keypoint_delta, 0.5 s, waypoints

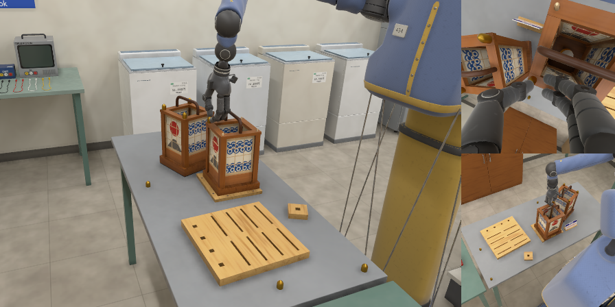R -49 523 1483, -15 97 17, 61 23 -76, 16, tips 0 -20 176, 15 19 178, -15 18 178. Base. Camera 1620, 2 42 91, 100 -4 0

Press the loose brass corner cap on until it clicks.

R499493502497499505508502491t500493502i500505500m500505500 B500500500
